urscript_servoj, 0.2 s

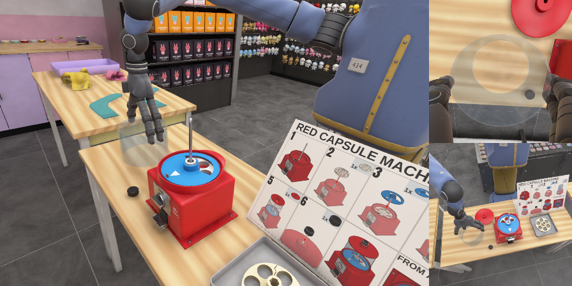R joints 115 43 -121 96 -74 16 43, 817 -348 899, 1 1 -100, -12 99 0, 152, tips 0 -92 177, 15 88 178, -15 88 179. Torso joints 580. Camera 1028 379 1243, -50 -72 -48, -84 55 4
servoj([2.0139, 0.7550, -2.1150, 1.6668, -1.2995, 0.2810, 0.7504])
rq_move(0)
set_thumb([0.000, -0.092, 0.177])
set_index([0.015, 0.088, 0.178])
set_middle([-0.015, 0.088, 0.179])
set_torso([0.580])

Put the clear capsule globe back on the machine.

servoj([2.1041, 0.7143, -2.1544, 1.6772, -1.3065, 0.3583, 0.7801])
rq_move(16)
set_thumb([0.000, -0.080, 0.181])
set_index([0.015, 0.078, 0.181])
set_middle([-0.015, 0.078, 0.182])
